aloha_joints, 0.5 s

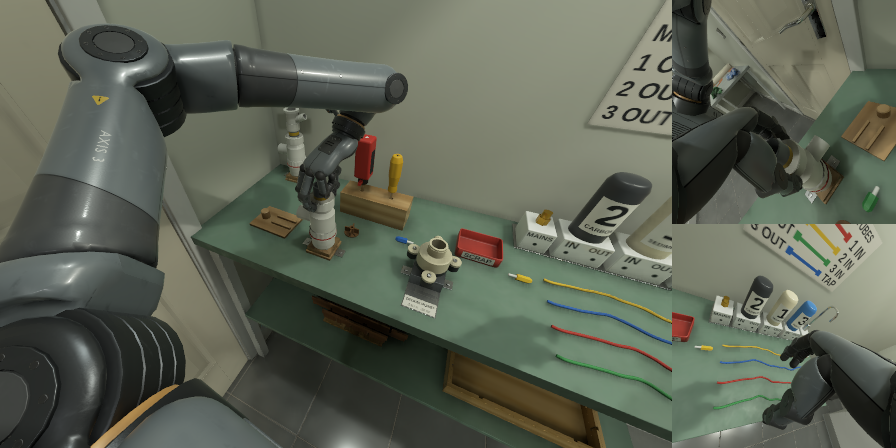R joints 94 100 -67 120 -97 89 -110, 480 -267 233, 0 0 -100, 87 -49 0, 74, tips 17 1 123, 28 92 125, 6 92 124, -13 40 67. L joints 109 67 -103 91 131 -115 -156, 506 291 159, -2 -1 -100, 96 -28 -1, 51, tips 17 -12 124, 26 -79 125, 6 -79 125, -14 -43 56. Torso joints 521. Base. Camera 124 41 483, 65 37 -66, 49 -87 0
[1.909, 1.170, -1.801, 1.582, 2.290, -2.015, -2.715, 0.53, 0.017, -0.012, 0.124, 0.026, -0.079, 0.125, 0.006, -0.079, 0.125, -0.014, -0.043, 0.056, 1.638, 1.745, -1.176, 2.089, -1.698, 1.551, -1.919, 0.77, 0.017, 0.001, 0.123, 0.028, 0.092, 0.125, 0.006, 0.092, 0.124, -0.013, 0.040, 0.067, 0.521, 0.000, 0.000, 0.000]

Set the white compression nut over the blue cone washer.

[1.934, 1.248, -1.876, 1.477, 2.574, -1.828, -2.162, 0.69, 0.017, -0.004, 0.124, 0.028, -0.087, 0.125, 0.006, -0.087, 0.125, -0.014, -0.040, 0.063, 1.638, 1.746, -1.176, 2.091, -1.698, 1.550, -1.918, 0.77, 0.017, 0.002, 0.123, 0.028, 0.092, 0.125, 0.006, 0.091, 0.124, -0.013, 0.040, 0.066, 0.521, 0.000, 0.000, 0.000]
